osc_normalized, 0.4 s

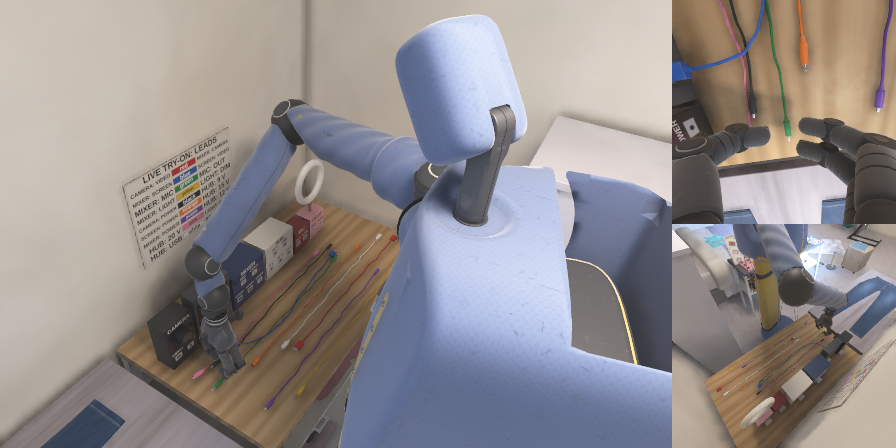R 592 -222 65, 1 5 -100, -89 47 1, 31, tips 0 -28 159, 15 26 160, -15 26 160. Base. Camera 96 514 1234, 19 -76 -61, -96 -28 4

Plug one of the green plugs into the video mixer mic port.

[-0.011, 0.036, -0.167, -0.042, -0.016, 0.311, 0.59, 0.000, 0.000, 0.000, 0.000, 0.000, 0.000, 0.000, 0.000, 0.000, 0.000, 0.000, 0.000]
